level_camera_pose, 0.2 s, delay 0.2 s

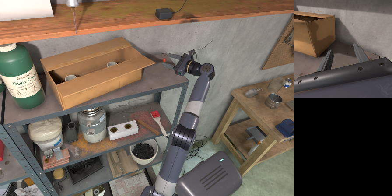R 159 623 914, -80 14 58, 51 -34 79, 56. Camera 2204, 5 71 70, 100 -8 0
R540656478420514558551466579056

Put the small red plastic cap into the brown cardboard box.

R549669494454539580586497551056
